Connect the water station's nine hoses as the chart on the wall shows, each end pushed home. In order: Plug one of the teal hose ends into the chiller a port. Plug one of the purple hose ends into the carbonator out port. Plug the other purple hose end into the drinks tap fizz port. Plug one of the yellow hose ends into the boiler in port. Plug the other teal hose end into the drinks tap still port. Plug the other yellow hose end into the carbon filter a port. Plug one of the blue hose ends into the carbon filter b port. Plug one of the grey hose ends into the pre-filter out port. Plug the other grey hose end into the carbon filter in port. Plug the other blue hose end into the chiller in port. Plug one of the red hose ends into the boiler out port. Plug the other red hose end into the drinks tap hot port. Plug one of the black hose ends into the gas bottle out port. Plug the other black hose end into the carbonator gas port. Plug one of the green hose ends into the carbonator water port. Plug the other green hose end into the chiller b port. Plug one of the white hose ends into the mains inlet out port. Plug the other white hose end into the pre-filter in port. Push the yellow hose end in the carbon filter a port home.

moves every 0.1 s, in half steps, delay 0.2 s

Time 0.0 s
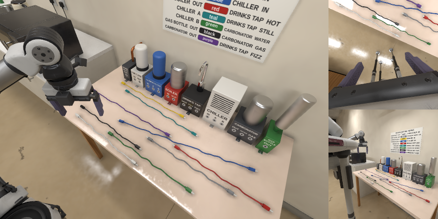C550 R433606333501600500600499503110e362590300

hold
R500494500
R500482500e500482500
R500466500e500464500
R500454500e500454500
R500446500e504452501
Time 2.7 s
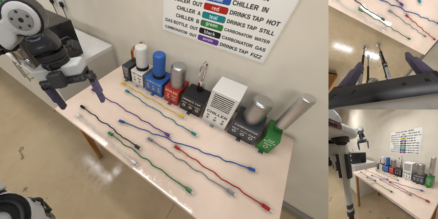C550 R441592330522596486597479512110e358573298

R543506490468474457500e470526481
R545500496463470454500e468530480
R542490503458464453500e467532478
R539480514453458450500e466534472
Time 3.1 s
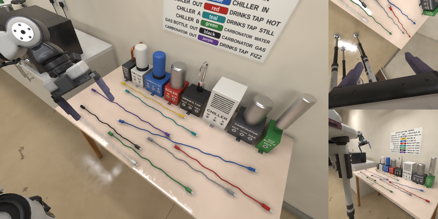C550 R450594328552581473584458535110e352577295

R531470529449452448500e463538469
R521466546444448447500e462542467
R505464565440444448500e463542462
R488468584436438447500e466544459
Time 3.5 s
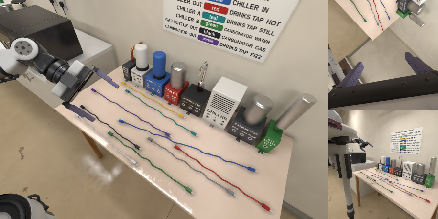C550 R457589332585545472549453573110e345584290

R466474603428434449500e464544452
R441488618418432450500e468542451
R415504629407428448500e473536445
R387520634392426444500e477526438
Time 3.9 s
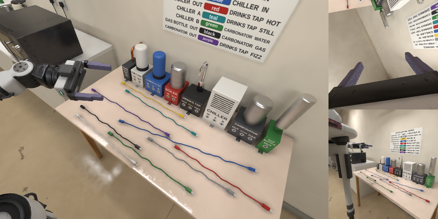C550 R453583351600503505495490599110e338593281

R363536628381428437500e482516434
R346554612379432429500e487508435
R339574587384434422500e492504438
R336592561391434418500
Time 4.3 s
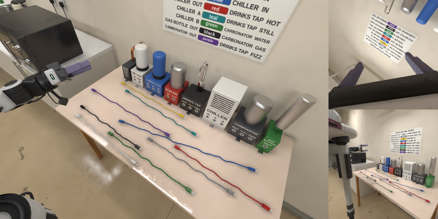C550 R428589378580490560464571560110e333598269

R335610534397432416500
R340626506402428413500
R349636479406424413500e499506444
R371638458412426420500e503498456
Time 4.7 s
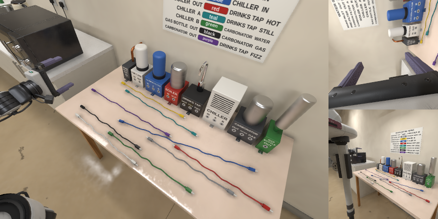C550 R393610389541515590512597479110e331598256

R408622452422438440500e499506480
R454596461435460466500e493524512
R493570481447486489500e491530544
R526550495455510504500e491536567
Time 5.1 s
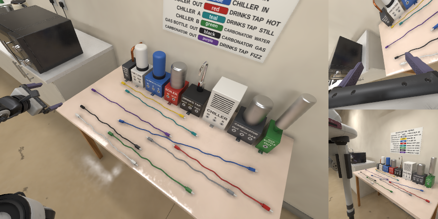C550 R370638380515555582571551452110e331600247

R546536500461526510500e495538582
R555528498465536509500e497544582
R556524491469540508500e502544576
R556522485471542506500e507538573
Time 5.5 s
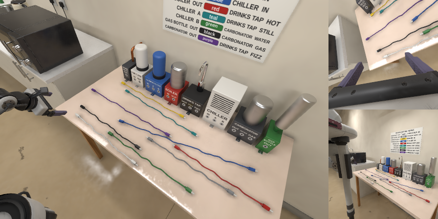C550 R376648378520578559565535432110e329608259

R556518479474542503500e509538564
R552512478475542500500e513536563
R547510475479540499500e511528557
R543508474481538497500e513530548
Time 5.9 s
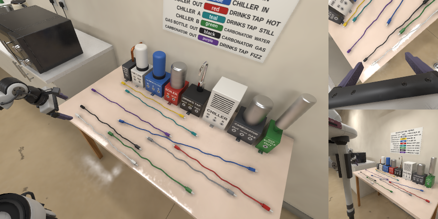C550 R388652375532589533539520410110e330617274

R535504476482534496500e513522542
R529502478487532497500e514522538
R524500481489526497500e513518532
R519500485491520496500e511516524
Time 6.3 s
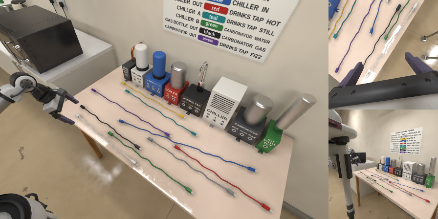C550 R396653369539591511513506401110e333623285

R513502488493516498500
R509500494498510499500
hold
hold
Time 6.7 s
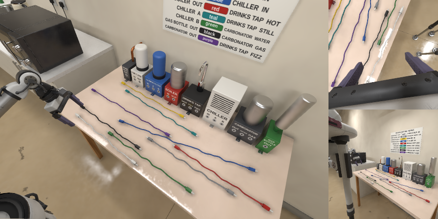C550 R400653366542591500498501400110e336627290

hold
B501499497
B502497487
R500500500 B505494475
B507491462
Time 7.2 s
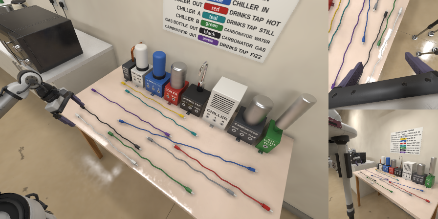C550 R401653366542591499497501400110e336627291

B509488451
B510485442
B512483435
B513482429
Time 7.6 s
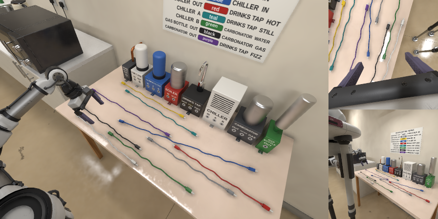C550 R427653370542591494485501401110e350627301

B513482426
B513482426
B513482427
B512482430
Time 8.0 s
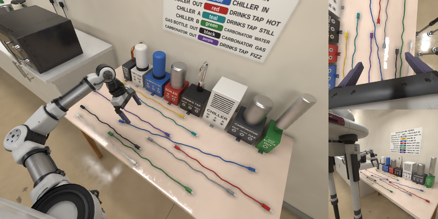C550 R472653371540591485464500407110e381627319

B511484436
B510486445
B508489455
B506492466
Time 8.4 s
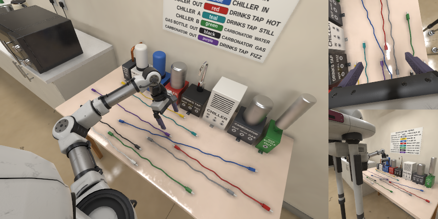C550 R514653361536591478446500416110e416627329

B504495477
B502498490
hold
hold
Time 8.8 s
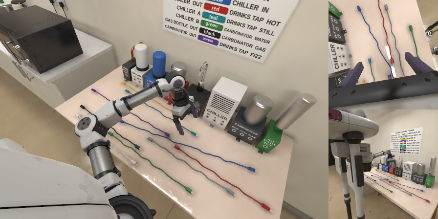C550 R532653354533591474439500421110e434627332

R506514509500500500460 B500500499
R518534520500500500460
R528556536500500500460
R535570546500500500460e538526517
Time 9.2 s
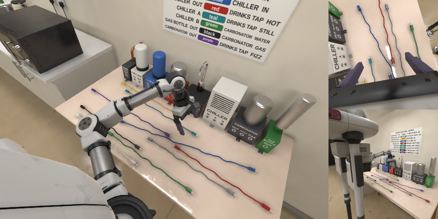C550 R532655356534591474439500421110e435627332

R542584555500500500460e546528519
R547592560500500500460e555534518
R546588556502500499465e554532516
R538576548502498499500
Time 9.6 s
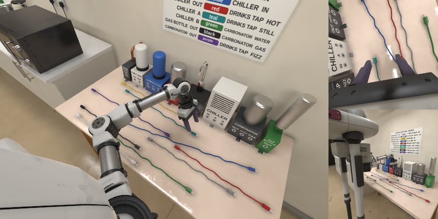C550 R540671366533590473438500421056e443633336

R526556536
R519538526
R512518513
hold
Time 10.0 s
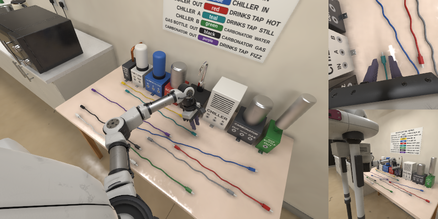C550 R548686375533590474439500421028e454639338

R500500500
hold
R500502500
R498516501500502500500
R496534499
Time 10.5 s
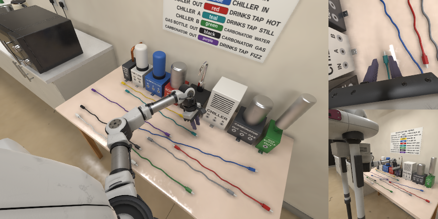C550 R549687376534591474439500421028e456640339

R496550499500502500500e501520496
R496558501500502500500e500522494
R496556501e503522495
R498548501
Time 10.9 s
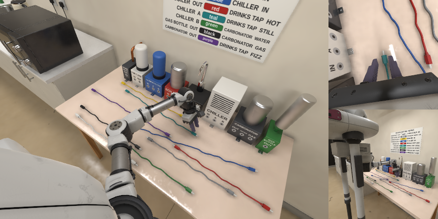C550 R548692376533591474438500422028e456643338

R498534501
R500522500
hold
hold
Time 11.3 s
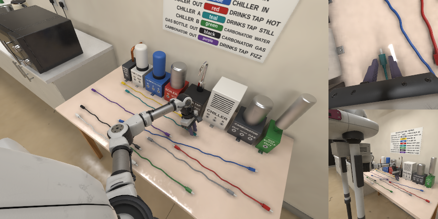C550 R548704376533590473437500422028e456648337

R500500500
hold
R500500500500500500472
hold
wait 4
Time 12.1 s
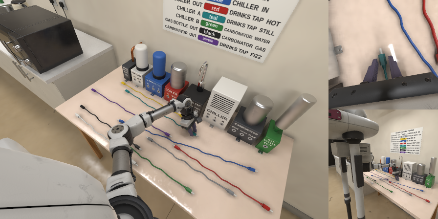C550 R548705376533591473437500422028e456649337

hold
hold
R500484500
R502464499500498500500
R506442500500488500500
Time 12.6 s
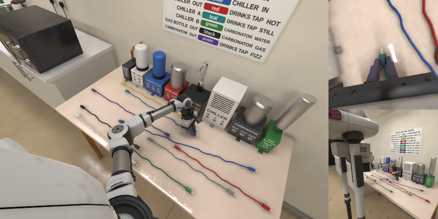C550 R548705376533591473437500422017e456649337

R510430499500478500500e487468506
R516430500498464501500e482468503
R522440498498452499500e479474499
R524458498499446498500
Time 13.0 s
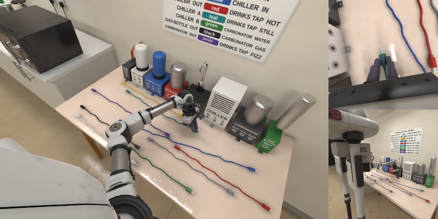C550 R549694376535591477444500417017e455644338

R522472498499444498500
R522482496498444499500
R522488496498444499500e492488500
R520494497500444500500
